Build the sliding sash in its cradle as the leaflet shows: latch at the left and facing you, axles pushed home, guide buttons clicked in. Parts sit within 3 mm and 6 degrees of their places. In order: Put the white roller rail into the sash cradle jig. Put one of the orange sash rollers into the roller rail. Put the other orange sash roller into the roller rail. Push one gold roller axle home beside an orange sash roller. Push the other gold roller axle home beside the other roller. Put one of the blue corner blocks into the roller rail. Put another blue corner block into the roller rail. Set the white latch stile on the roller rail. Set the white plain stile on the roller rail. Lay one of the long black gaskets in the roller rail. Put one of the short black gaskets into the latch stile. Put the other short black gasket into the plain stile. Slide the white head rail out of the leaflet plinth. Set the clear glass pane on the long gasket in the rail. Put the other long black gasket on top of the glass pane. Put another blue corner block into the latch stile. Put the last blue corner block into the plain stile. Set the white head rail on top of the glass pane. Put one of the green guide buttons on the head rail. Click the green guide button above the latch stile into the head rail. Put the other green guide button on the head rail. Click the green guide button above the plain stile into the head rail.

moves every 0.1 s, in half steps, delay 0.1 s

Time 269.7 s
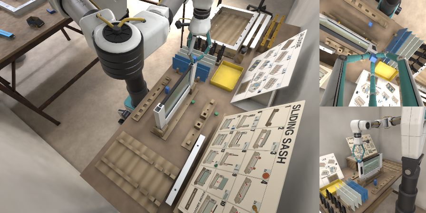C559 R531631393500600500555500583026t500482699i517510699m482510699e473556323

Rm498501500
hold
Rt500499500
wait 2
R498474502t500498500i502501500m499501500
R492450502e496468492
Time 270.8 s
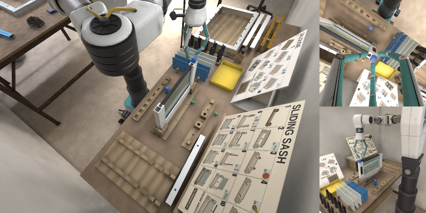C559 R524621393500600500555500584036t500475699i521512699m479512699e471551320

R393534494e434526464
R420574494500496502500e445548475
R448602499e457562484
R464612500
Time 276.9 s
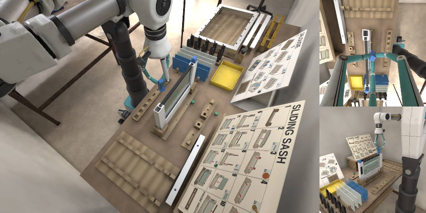C559 R491616346500600501450500587019t500485698i515509699m486508699e414544302

R476486401498426500500
R484512425498442502500
R489536453498462502500e468506504
R495536480
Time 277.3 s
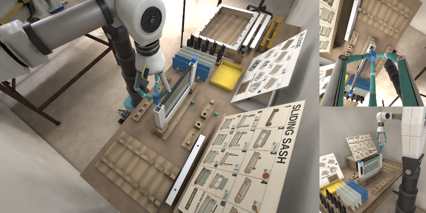C559 R487617330500600501419499559019t500485698i515509699m486508699e400544303

hold
R500504502
hold
hold
hold
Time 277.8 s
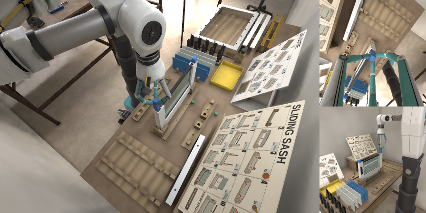C559 R487620329499600500417500557019t500485698i515509699m486508699e400544303

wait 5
R500504506500510500500i485493495m514495496
R502512506500520500500
R502520506500520500500
R500524504
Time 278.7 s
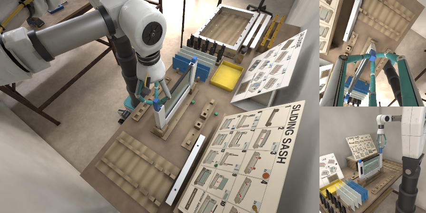C559 R487621329499600500422499562019t500486698i515509699m486508699e400545303

R500528504
R500532504
R500536502
R500536502
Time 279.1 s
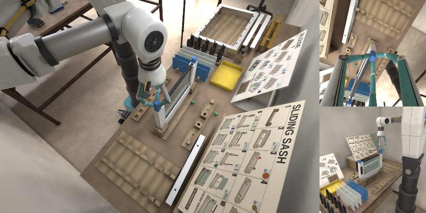C559 R487626329499600500424499564019t500486698i515509699m486508699e401547303

R500524502
hold
R500500504500500498500
hold
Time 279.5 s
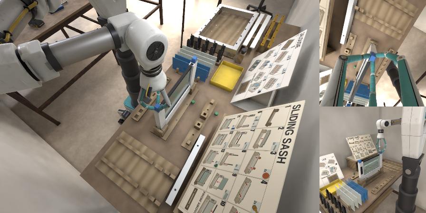C559 R488631329499600500424499564019t500486698i515509699m486508699e401548303

hold
Rt500505499i489495496m510496496
Rt500502500i496498499m504499499
Rt500499500i501500500m499500500
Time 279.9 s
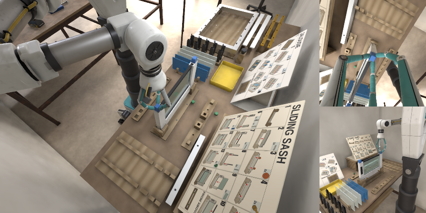C559 R488631329500600500424500564019t500485699i515509699m486508699e401548303

Ri501501500m499501500
Rt500498500i501501500m498501500
Rt500498500i501501500m498501500
Rt500496500i503502500m497502500
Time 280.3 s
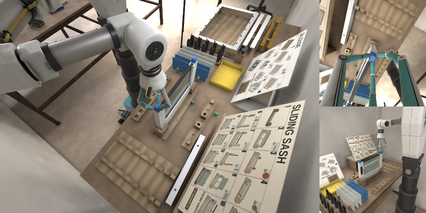C559 R488631329500600500424500564023t500484699i517510699m485509699e401548303

Ri502501500m497502500
Rt500497500
Rt500497500
Rm499500500
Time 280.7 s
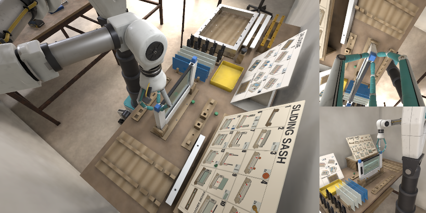C559 R488631329500600500424500564031t500479699i520511699m481511699e401548303

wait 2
R500474502500502500500t500496500i503502500m496502500
R502452498500510502500t500491501i508504500m492505500
R511446485502530502500
R517458473504554504500
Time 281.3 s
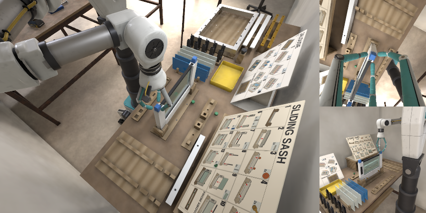C559 R488627329500600500425500566040t500473699i523513699m477513699e400547303

R524480465504570504500
R524492461504576504500e510492497
R524502461506578504500
R524504459506578502500
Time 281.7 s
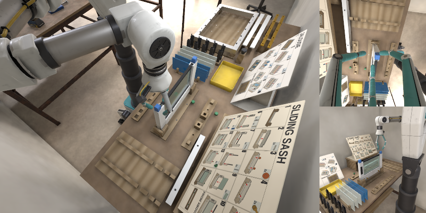C559 R491623323498600503453496588050t500469700i527515699m473516699e403546302

R524504459506578502500
R524506461506576502500
R524506461506576500500
R522506461506578500500
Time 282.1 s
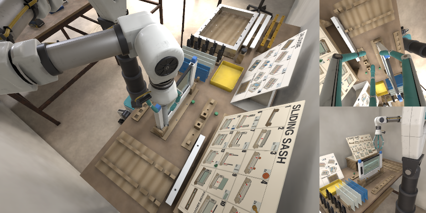C559 R496624315500600509503491600050t500469700i528515699m473516699e405546302

R522504461506578498500
R522504461506578498500e494498500
R522506461504578496500
R522508461504578496500
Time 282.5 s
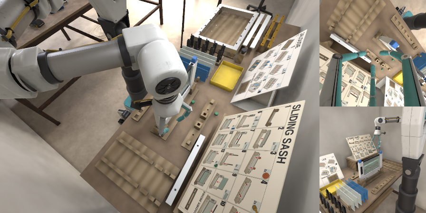C559 R500625308505599511548487587050t500469700i528515699m473516699e405546302

R520508463504578496500
R520510463504578494500
R522512463504578494500
R522516463502576494500
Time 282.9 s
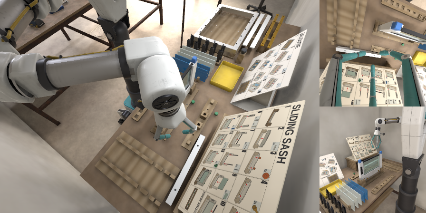C559 R504627301512599510578484560050t500469700i528515699m473516699e404547302

R522522465502576494500
R522526465500578492500e502506500
R522532465500578492500
R522540465500578492500
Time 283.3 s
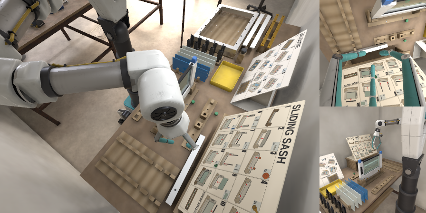C559 R509632293519598503597480513050t500469700i528515699m473516699e405549302

R522554465500578492500
R522570467498576492500
R520586471498568494500
R519600477498556494500
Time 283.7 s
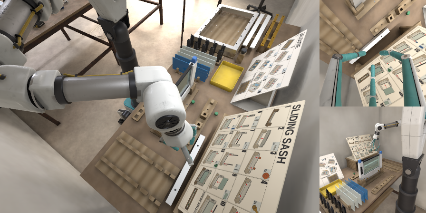C559 R513640286522597494594477474050t500469700i528515699m473516699e407552302

R511608485498538496500
R506610494498522496500e526544507
R502608498498510498500e528540506
R500604502
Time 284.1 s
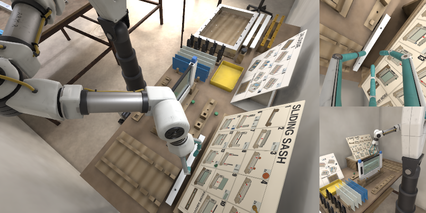C559 R516658282522597488583475450050t500469700i528515699m473516699e413559303

R500590504
R498572504
R498542502
hold
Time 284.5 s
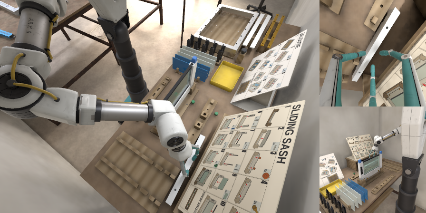C559 R516675282522597487582475449050t500469700i528515699m473516699e417566304

hold
hold
R500496504
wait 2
R506510498498502500500
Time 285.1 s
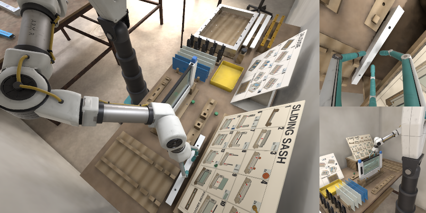C559 R516678282522597487582474449050t500469700i528515699m473516699e418567305

R512524493
R514534493
R512534493
R506532498
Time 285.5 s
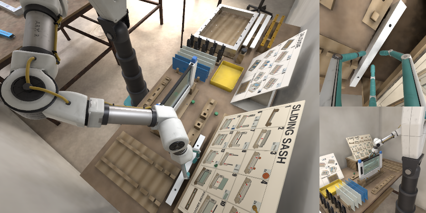C559 R518682281522597486582474448050t500469700i528515699m473516699e420569305

R502530500
hold
R500508504
hold
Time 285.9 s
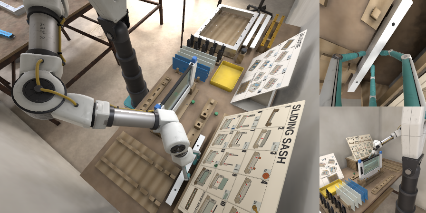C559 R518687280522597486582474448050t500469700i528515699m473516699e423572306

R498498502
hold
Rt500503500i497499500m502499500
Rt500509500i493496500m507496500
R498498502t500513500i490494500m510494500
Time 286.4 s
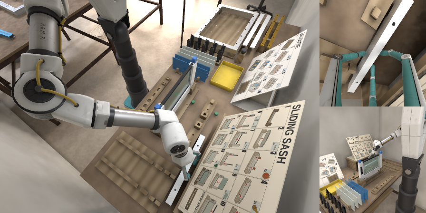C559 R518687280522597486582474448044t500472700i525514699m475515699e423572307

Rt500512500i490494500m510494500
Rt500502499i499499500m501499500
Rt500510496i490493496m509493496
R500498502t500518493i480487491m519487492
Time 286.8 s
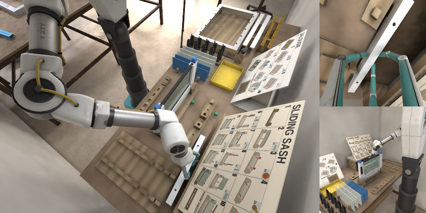C559 R518687280522597486582474448035t500476700i520513700m480513700e423572307

Rt500524491i474483488m525484489
Ri479484490
Rt500525492i486484493m514485493
Rt500524492i490484495m510485495
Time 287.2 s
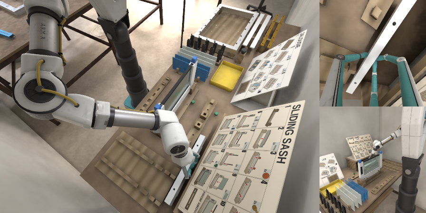C559 R518688280522597486582474448018t500478699i506511695m494511695e423573307

Ri491484495m509484495
R498494502
Ri491483494m509483494
hold
Rt500525492i492482494m508482494
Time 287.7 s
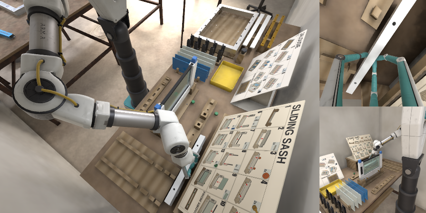C559 R518688280522597486582474448018t500478699i506511695m494510696e423572307

hold
Ri493481495
hold
R498486504i493481495m507482495
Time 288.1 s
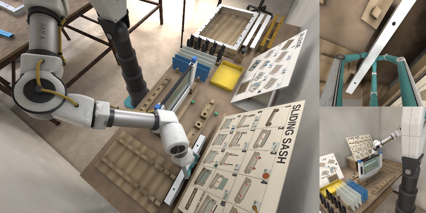C559 R518687280522597486582474448018t500477699i506510696m494510696e423572307

R498472506
R496458506e490476493
R496448506i494481495m506482495
R492442508
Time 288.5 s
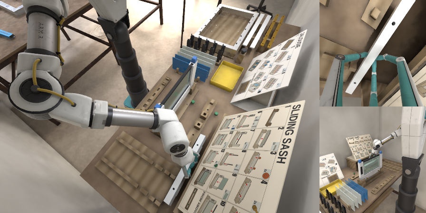C559 R518683280522597486582474448018t500477699i506509696m493509696e421569305

R489440511
R483442515t500527491i495481495m505482495
R475448519
R475462519i496481495m504482495
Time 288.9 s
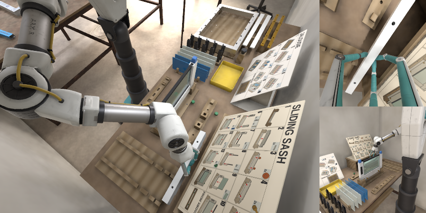C559 R516675281522596486581474448018t500476699i506509696m493509696e418566304

R483476513
hold
Ri497480495m503482496
hold
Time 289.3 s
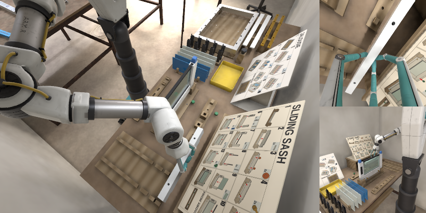C559 R513670283522596486581474448018t500476699i506509696m493509696e413564304

hold
R498496504i498480496m502482496
hold
hold
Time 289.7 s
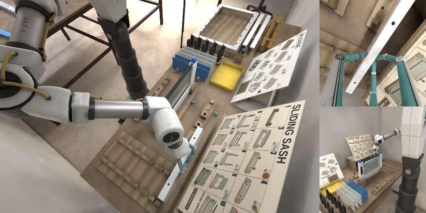C559 R513670283522597486582474448018t500476699i506508696m493508696e413564304

hold
hold
R498498504
hold
hold
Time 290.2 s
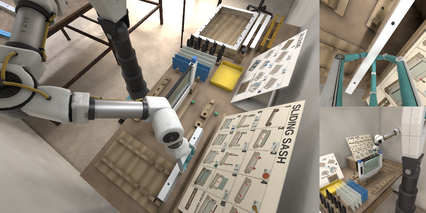C559 R513671283522597486582474448018t500475699i506508696m493508696e413564304

hold
R500490502
R500480502
R500464502
R498448504
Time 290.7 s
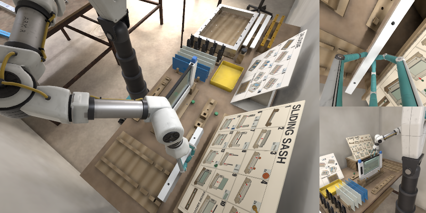C559 R513669283522597486582474448018t500475699i506508696m493508696e413563304

R498426506
R499408510
R499392516500502502500e480460495
R500386528502500502500e486458495
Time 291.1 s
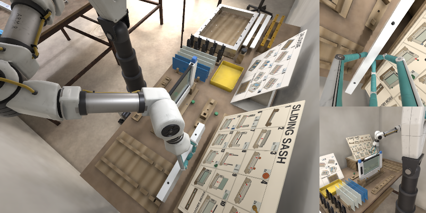C559 R513657284522596486581474448018t500475699i506508696m493508696e410560303

R500382540502500504500e490456495
R499388556504500506500t500529490m502482496
R498398576504500508500
R499410592506500508500
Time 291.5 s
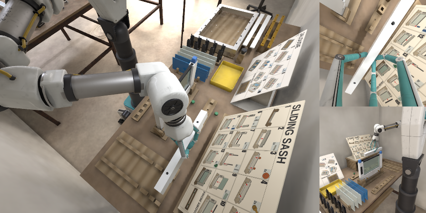C559 R513638291520597487582476448018t500475699i506508696m493508696e408553302

R498424608507500510500
R499438618507502510500
R499448626507502512500
R499456630509500512500
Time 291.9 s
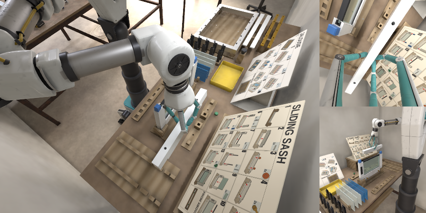C559 R512626309515598490583482446018t500475699i506508696m493508696e410549302

R499462634509500512500e548484499
R497466634509500512500
R498468636509500512500
R497472632509500512500
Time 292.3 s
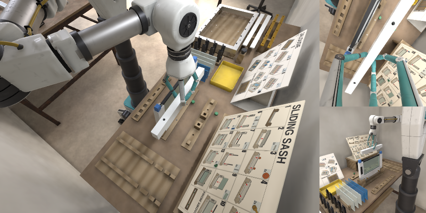C559 R512619335508600496583491446018t500475699i506508696m493508696e422546302

R499482622509500510500
R500492606506502508500
R499504586504502508500
R498510566504500506500
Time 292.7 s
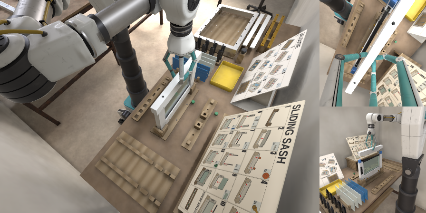C559 R512617352503600499583497445018t500475699i506508696m493508696e431546303

R498516544
R497516524
R499512512502500500500
hold
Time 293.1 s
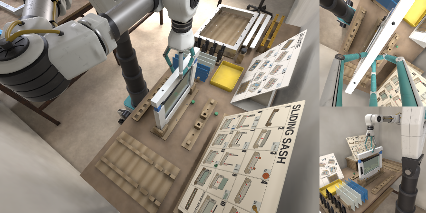C559 R511620359501600500583499445018t500475699i506508696m493508696e437548304

Ri499481496
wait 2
R500502504
R500508506500498500500
R500514506
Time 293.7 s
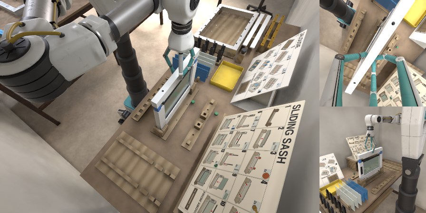C559 R511621359501600501583499445018t500475699i506508696m493508696e437548304

R500516506
R500520504498500500500e498504500
R498524504
R498530504
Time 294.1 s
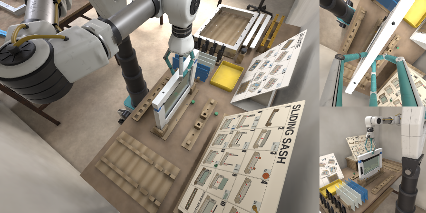C559 R512624360501600501584499446018t500475699i506508696m493508696e438550305

R498534504
R498524502
hold
hold
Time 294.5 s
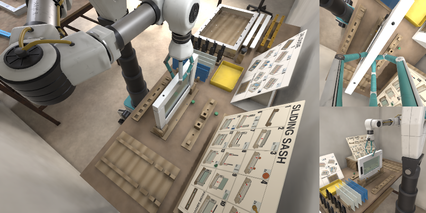C559 R512630360501600500584499446018t500475699i506508696m493508696e438552305

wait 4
R500502504t500515495i498493498m502493498
Rt500499500i500500501m500500501
Ri501500500m499500500
Rt500499500i502500500m498500500
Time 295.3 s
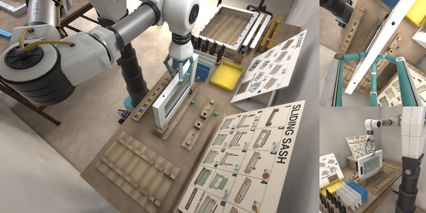C559 R512630360501600500584499446021t500473700i506509697m492509697e438552305

Rt500499500i503500500m497501500
Rt500498500i504501500m497501500
Rt500493500i516506502m486506502
Rt500493500i519507502m486505502
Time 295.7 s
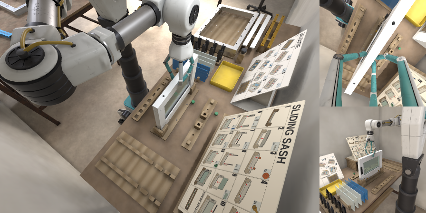C559 R512631360501600500584499446030t500470700i512511697m487511697e438552305

Rt500497500i514504502m488504502
Rt500502500m494501501
Rt500504500
Ri500500501m498500501
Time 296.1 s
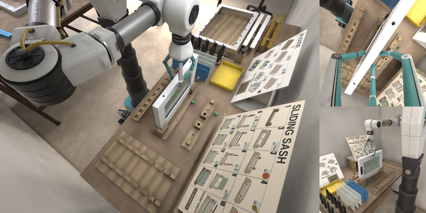C559 R512631360501600500584499446048t500468700i526515699m475515699e438552305

hold
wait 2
R498474502
R502452502
R518426499500508500500
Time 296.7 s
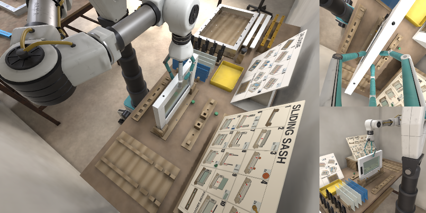C559 R512629360501600501584499446048t500469700i526515700m474515700e438551305

R540420496500520502500
R578436490500538502500
R609464482500554502500e575478524
R629486479500562502500
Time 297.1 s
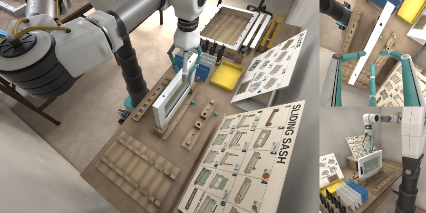C559 R520617358501600501575500434048t500469700i526515700m474515700e446546307

R635498476498566500500
R631510477498564500500
R625526479498562498500
R611550480498556498500
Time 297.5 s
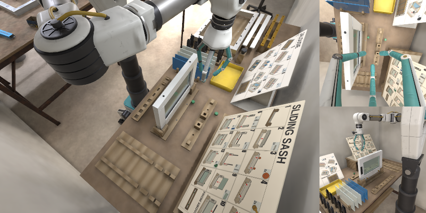C559 R540617354499600501549501413048t500469700i526515700m474515700e459545313

R595574483498548498500e565538544
R573594486498538498500e550546539
R556606491498528498500e536550534
R538614494500520498500e526558529
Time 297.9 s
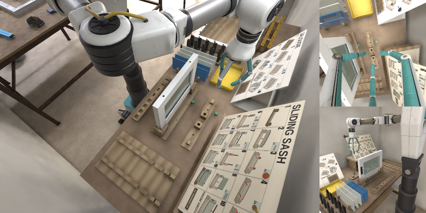C559 R559630350499600501518501402048t500469700i526515700m474515700e473553322

R526616497500514498500e520562527
R516616499e515560525
R508614502498504498500
R504612502
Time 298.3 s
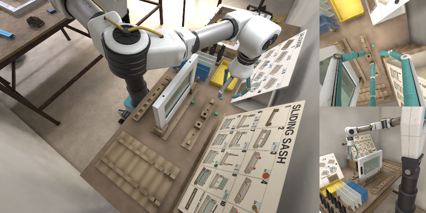C559 R564651349499600501510501401048t500469700i526515700m474515700e477563327

R500612502
R498612504
R498608504e506554530
R498592504e506544528
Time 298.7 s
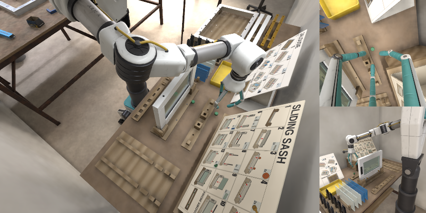C559 R564668349499600500510501401048t500469700i526515700m474515700e478571331

R498572502e505534524
R498542502
hold
hold
